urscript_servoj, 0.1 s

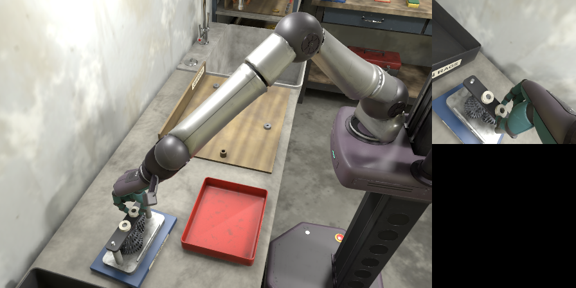R joints -27 55 12 69 -53 32 67, 653 344 988, 0 0 -100, 100 7 0, 12, tips 14 28 124, 15 66 125, 7 45 63, -11 43 55, -22 42 51. Torso joints 773. Base. Camera 357 810 1697, 13 -72 -68, -98 -20 1
servoj([-0.4732, 0.9596, 0.2033, 1.2112, -0.9309, 0.5638, 1.1716])
rq_move(222)
set_thumb([0.014, 0.028, 0.124])
set_index([0.015, 0.066, 0.125])
set_middle([0.007, 0.045, 0.063])
set_ring([-0.011, 0.043, 0.055])
set_little([-0.022, 0.042, 0.051])
set_torso([0.773])
set_base([0.000, 0.000, 0.0000])

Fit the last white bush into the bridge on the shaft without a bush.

servoj([-0.4753, 0.9642, 0.1992, 1.2107, -0.9333, 0.5594, 1.1763])
rq_move(255)
set_thumb([0.015, 0.040, 0.121])
set_index([0.017, 0.055, 0.122])
set_ring([-0.011, 0.044, 0.055])
